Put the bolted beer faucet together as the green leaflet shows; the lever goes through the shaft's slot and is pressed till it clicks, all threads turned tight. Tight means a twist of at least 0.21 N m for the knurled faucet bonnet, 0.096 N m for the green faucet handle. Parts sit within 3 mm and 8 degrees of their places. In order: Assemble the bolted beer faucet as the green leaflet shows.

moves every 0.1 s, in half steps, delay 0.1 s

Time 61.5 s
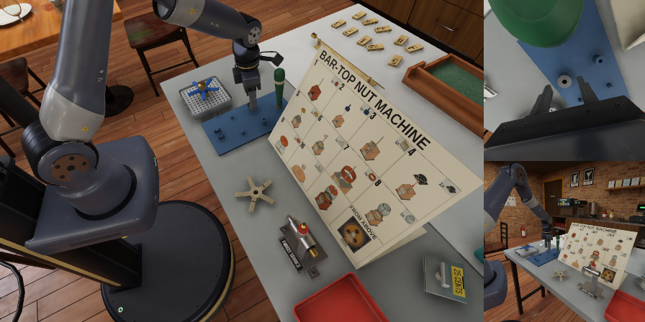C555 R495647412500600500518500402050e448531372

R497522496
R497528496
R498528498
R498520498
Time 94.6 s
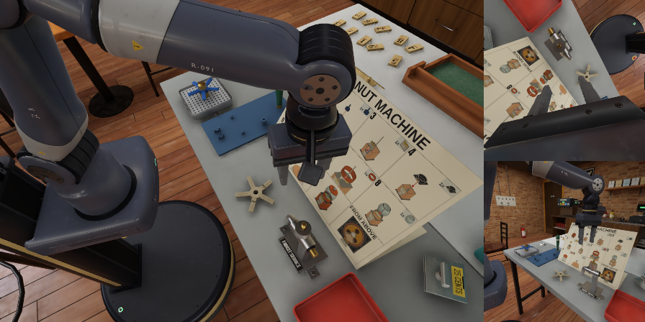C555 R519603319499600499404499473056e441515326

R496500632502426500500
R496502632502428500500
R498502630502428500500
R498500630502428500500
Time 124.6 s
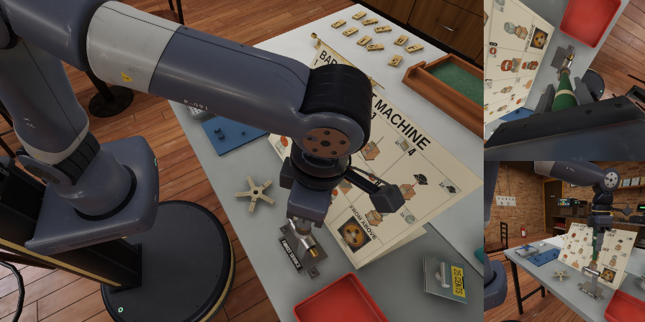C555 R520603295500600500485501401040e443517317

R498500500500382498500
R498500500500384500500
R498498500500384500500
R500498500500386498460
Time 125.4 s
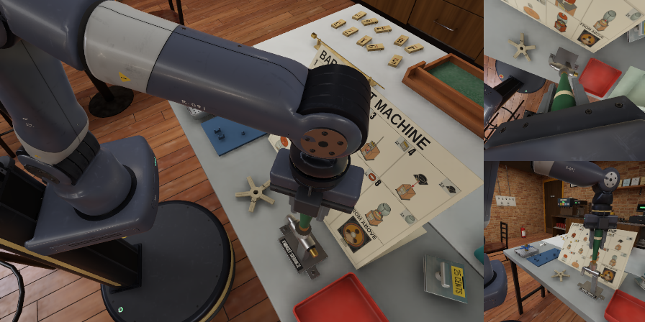C555 R520603295501600501593499462031e443516317

R498516500
R498536500
R498540500
R496538501
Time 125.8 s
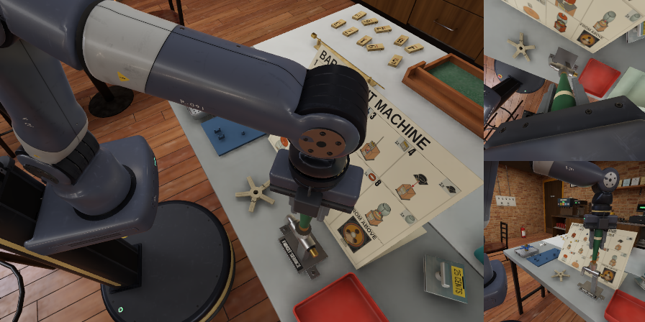C555 R520603295503600500593498462032e443516317

hold
hold
R498540500501542504500
R498540500501582504500
R498540500503598504500
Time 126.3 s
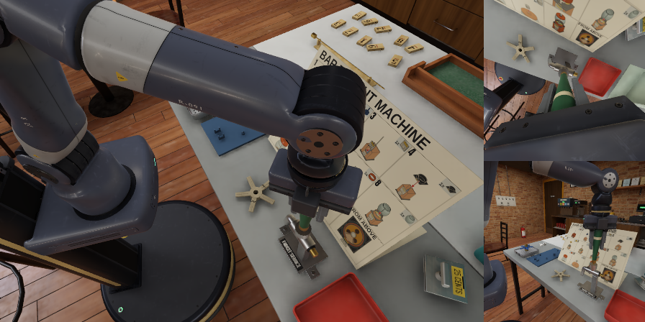C555 R520603295503600500583498444031e443516317

R496540501503600504500
R496540503503600504500
R496540503505600503500
R496540503505598503500
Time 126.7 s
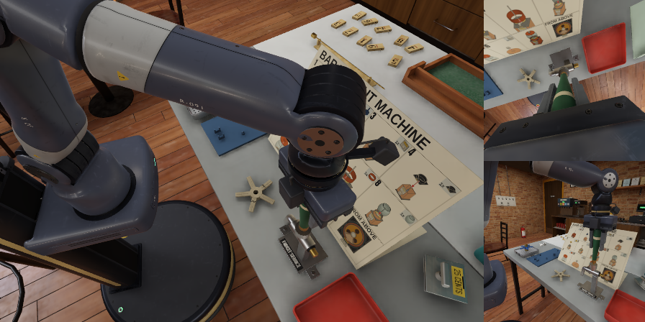C555 R520603295503600499525498403031e443516317

R498540502505600503500
R499540504505600503500
R499540504507602503500
R499540504507602503500
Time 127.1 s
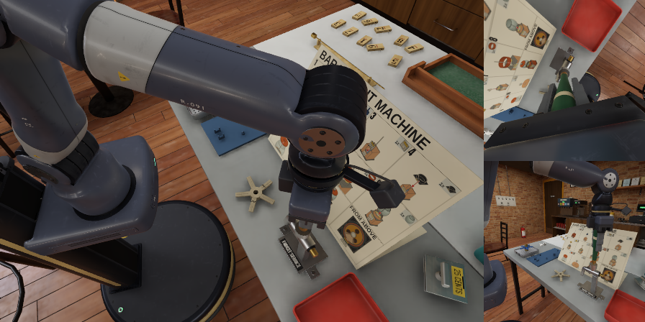C555 R520603295502600499454500411031e443517317

R499540504507602503500
R499540506504600501500
R499540506504600501500
R501540504506600501500
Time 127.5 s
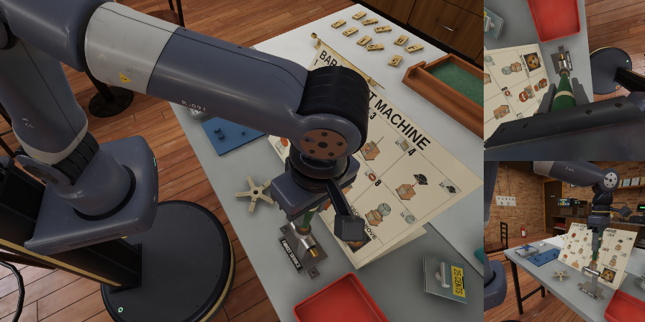C555 R520603295501600499406501465031e444517317

R501540504506596501500
R501540504504562501500
hold
hold
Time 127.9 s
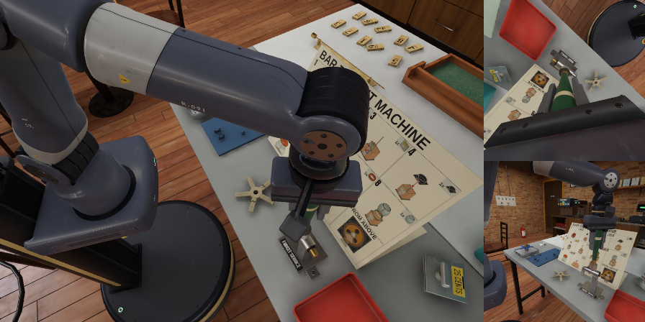C555 R520603295501600500402501518031e444517317

hold
R501520504
R501504504502502500529
R501500504
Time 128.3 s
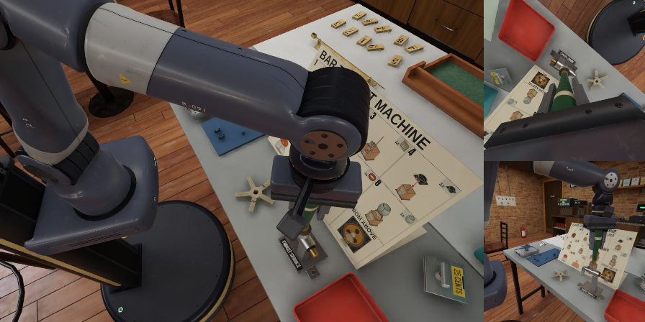C555 R520603295501600501402501518037e443517317

R500500502
hold
hold
hold
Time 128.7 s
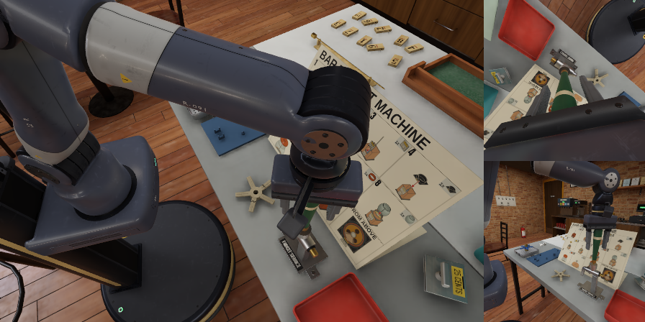C555 R520603295501600501402501519060e443517317

R498496500
R498478500
R500454500
R500430498
R500416498
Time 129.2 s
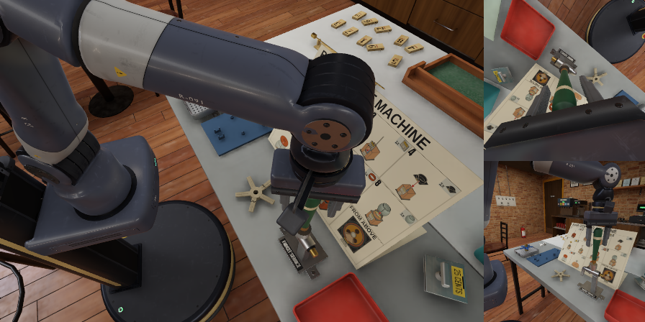C555 R520596296501600501402501519060e441515318

R500410500
R498412498
R483428493
R465446483
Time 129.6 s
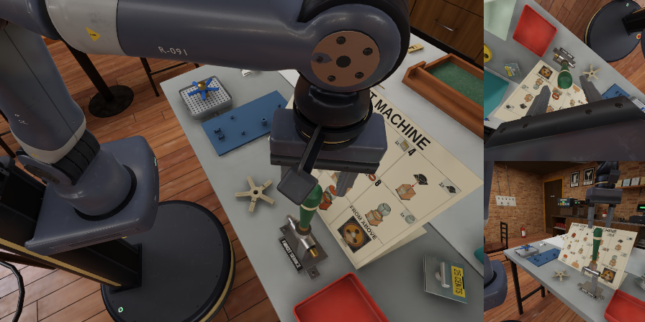C555 R519577295501600501402501519060e437514318

R441464471
R421478460
R421486460
R436492468
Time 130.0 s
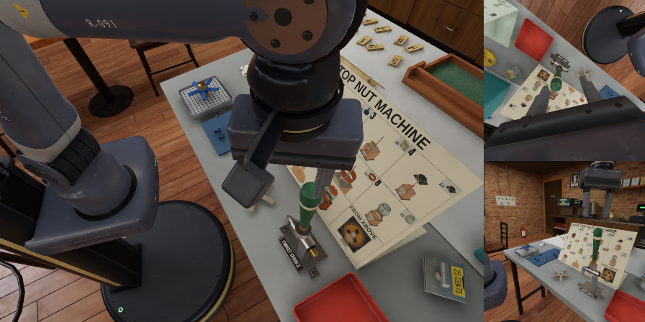C555 R506570288502600501402501519060e426509319

R456496479
R474498486
R489498494
R496500499
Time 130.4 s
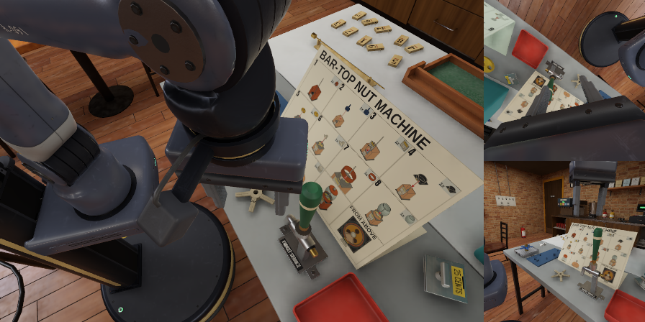C555 R498569284501600501402501519060e422508320

hold
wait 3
R500500500
R500500498
hold
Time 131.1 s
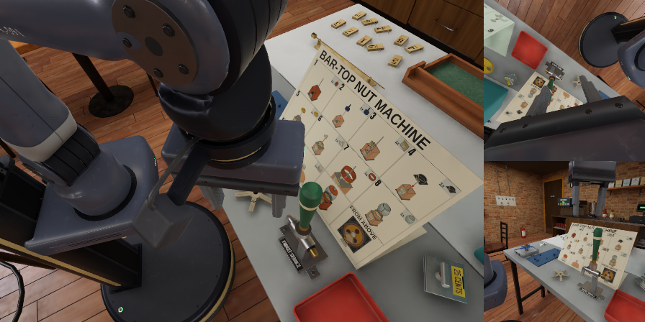C555 R498569284501600501402501519060e422508320

R500500500
hold
hold
hold
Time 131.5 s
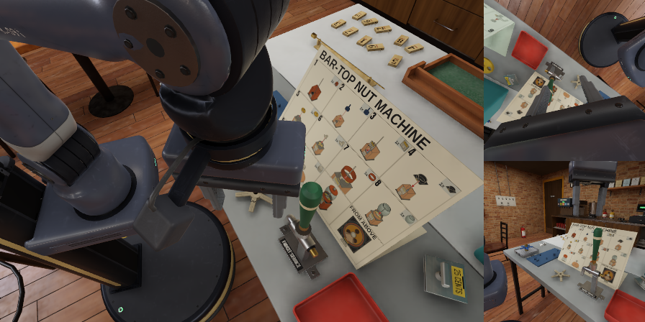C555 R498569284501600501402501519060e422508320

hold
hold
hold
hold
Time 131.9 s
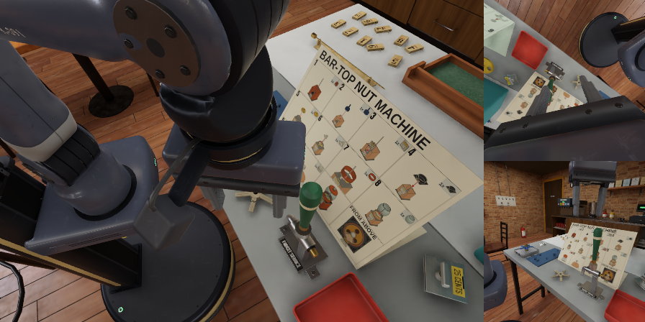C555 R498569284501600501402501519060e422508320

done
